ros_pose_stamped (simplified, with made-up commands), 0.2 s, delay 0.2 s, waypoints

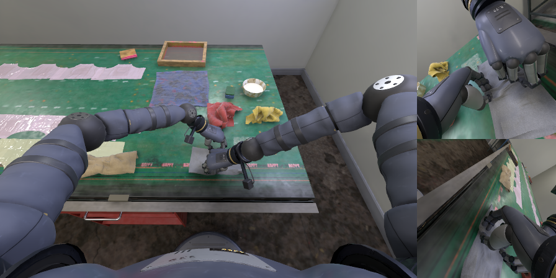R 412 -25 866, 17 3 -98, 0 100 3, 16, tips 15 34 123, 24 68 125, 6 62 124, -10 40 65, -21 39 59. L 508 -27 863, -9 -1 -100, 5 100 -2, 5, tips 17 -41 120, 23 -61 123, 6 -61 122, -10 -41 63, -21 -39 57. Base. Head 0 55. Camera 121 2 1500, 57 0 -82, 0 -100 0
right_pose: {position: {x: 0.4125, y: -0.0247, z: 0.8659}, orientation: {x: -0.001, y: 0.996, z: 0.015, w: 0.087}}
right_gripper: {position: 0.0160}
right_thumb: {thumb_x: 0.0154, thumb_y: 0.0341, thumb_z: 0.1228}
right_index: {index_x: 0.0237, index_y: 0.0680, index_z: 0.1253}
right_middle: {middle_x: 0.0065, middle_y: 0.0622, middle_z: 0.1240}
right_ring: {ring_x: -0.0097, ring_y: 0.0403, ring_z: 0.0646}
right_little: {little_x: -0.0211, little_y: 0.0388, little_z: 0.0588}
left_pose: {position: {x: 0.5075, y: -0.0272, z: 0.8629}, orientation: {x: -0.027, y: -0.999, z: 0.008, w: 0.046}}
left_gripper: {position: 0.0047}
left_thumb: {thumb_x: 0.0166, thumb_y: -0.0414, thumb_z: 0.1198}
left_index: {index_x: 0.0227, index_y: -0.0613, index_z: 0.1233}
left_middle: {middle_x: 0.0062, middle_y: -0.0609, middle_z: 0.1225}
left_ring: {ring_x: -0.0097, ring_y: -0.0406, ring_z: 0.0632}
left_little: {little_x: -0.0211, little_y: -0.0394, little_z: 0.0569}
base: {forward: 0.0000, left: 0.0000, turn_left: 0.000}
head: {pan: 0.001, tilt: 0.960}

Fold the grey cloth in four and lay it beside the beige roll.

right_pose: {position: {x: 0.4125, y: -0.0287, z: 0.8599}, orientation: {x: 0.000, y: 0.996, z: 0.008, w: 0.090}}
right_gripper: {position: 0.0000}
right_thumb: {thumb_x: 0.0170, thumb_y: 0.0488, thumb_z: 0.1179}
right_index: {index_x: 0.0228, index_y: 0.0548, index_z: 0.1221}
right_middle: {middle_x: 0.0057, middle_y: 0.0533, middle_z: 0.1212}
right_ring: {ring_x: -0.0097, ring_y: 0.0403, ring_z: 0.0607}
right_little: {little_x: -0.0201, little_y: 0.0393, little_z: 0.0559}
left_pose: {position: {x: 0.5075, y: -0.0272, z: 0.8589}, orientation: {x: -0.021, y: -0.998, z: 0.011, w: 0.051}}
left_gripper: {position: 0.0000}
left_thumb: {thumb_x: 0.0170, thumb_y: -0.0492, thumb_z: 0.1178}
left_index: {index_x: 0.0226, index_y: -0.0551, index_z: 0.1219}
left_middle: {middle_x: 0.0061, middle_y: -0.0550, middle_z: 0.1210}
left_ring: {ring_x: -0.0097, ring_y: -0.0406, ring_z: 0.0593}
left_little: {little_x: -0.0208, little_y: -0.0398, little_z: 0.0536}
base: {forward: 0.0000, left: 0.0000, turn_left: -0.001}
head: {pan: -0.004, tilt: 0.959}
